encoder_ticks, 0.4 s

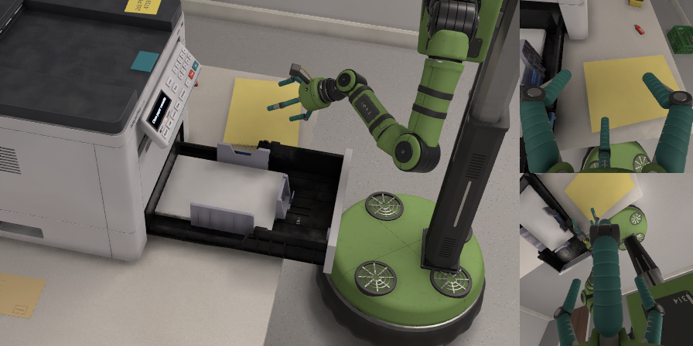R joints 120 4 -88 81 -61 98 -101, 409 55 1238, 0 0 -100, 0 -100 0, 102. L joints 1 38 -45 123 -16 -57 -89, 456 134 879, 81 -13 -57, 19 -86 48, 102. Torso joints 804. Camera 242 1684 2195, 11 -69 -71, -98 -20 4
3411,2099,1043,2968,1353,3165,898,102,2057,2476,1540,3452,1863,1394,1032,102,804

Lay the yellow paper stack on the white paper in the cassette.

3411,2099,1043,2968,1353,3165,898,102,2046,2446,1518,3451,1795,1405,985,102,804
